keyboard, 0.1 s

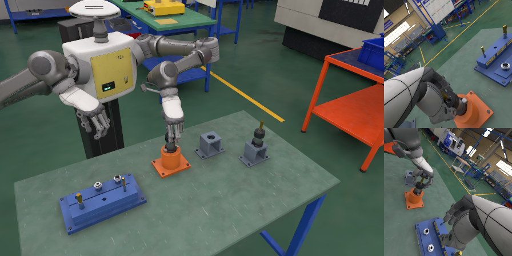R -287 521 701, 0 100 0, 94 0 -34, 30, tips 15 28 134, 25 74 135, 7 74 135, -11 74 131. L -55 623 814, 1 100 1, -37 -1 93, 34, tips 14 -24 134, 26 -75 135, 7 -74 135, -10 -44 69. Base. Camera 774, 2 58 81, 100 -4 0

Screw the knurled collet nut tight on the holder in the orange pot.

L> e12 x15 thumb 0 -1 0 middle 0 1 0 ring 0 0 -1
